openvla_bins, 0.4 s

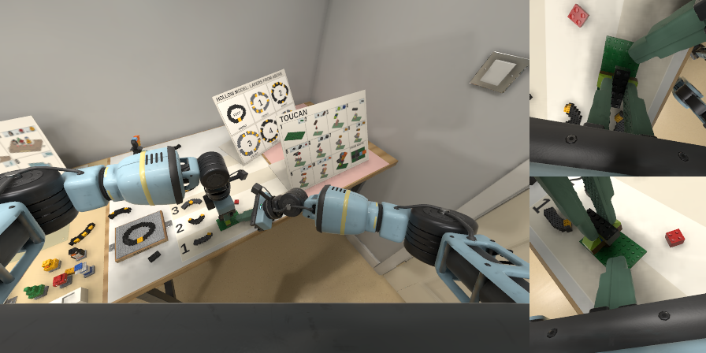R -83 141 639, -80 33 51, 12 -73 67, 0. L -129 124 613, -1 67 74, 48 65 -58, 14. Base. Head 0 48. Camera 588, 0 -67 -74

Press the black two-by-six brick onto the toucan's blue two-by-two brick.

128 128 128 128 128 128 0 126 129 126 128 129 128 0 128 128 128 128 128
